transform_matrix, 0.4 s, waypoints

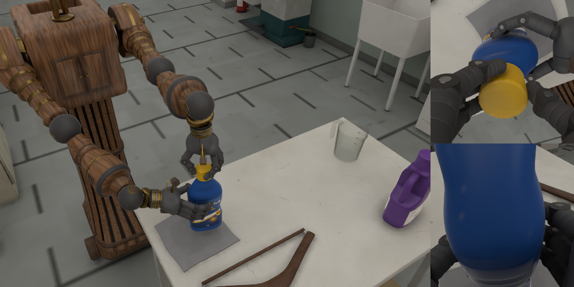R 757 183 161, 28 91 -31, 96 -29 0, 54, tips 0 -39 144, 23 34 146, 0 33 146, -23 31 146. L 763 188 302, -1 2 -100, -51 -86 -2, 41, tips 0 31 144, 23 -5 147, 0 -27 147, -23 -23 146. Camera 1460 -157 1049, -67 37 -64, 50 87 -2
right matrix: 0.088 0.956 0.280 0.757 0.299 -0.294 0.908 0.183 0.950 0.004 -0.311 0.161; gripper: 0.054; thumb: 0.000 -0.039 0.144; index: 0.023 0.034 0.146; middle: 0.000 0.033 0.146; ring: -0.023 0.031 0.146
left matrix: 0.860 -0.510 -0.011 0.763 -0.509 -0.860 0.024 0.188 -0.022 -0.015 -1.000 0.302; gripper: 0.041; thumb: 0.000 0.031 0.144; index: 0.023 -0.005 0.147; middle: 0.000 -0.027 0.147; ring: -0.023 -0.023 0.146

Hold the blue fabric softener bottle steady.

right matrix: 0.089 0.957 0.277 0.755 0.298 -0.291 0.909 0.183 0.951 0.002 -0.311 0.162; gripper: 0.040; thumb: 0.000 -0.007 0.135; index: 0.023 0.015 0.142; middle: 0.000 0.014 0.142; ring: -0.023 0.013 0.142
left matrix: 0.258 -0.966 0.001 0.758 -0.965 -0.257 0.040 0.185 -0.038 -0.011 -0.999 0.305; gripper: 0.026; thumb: 0.000 0.002 0.133; index: 0.023 0.001 0.144; middle: 0.000 -0.006 0.140; ring: -0.023 -0.002 0.139
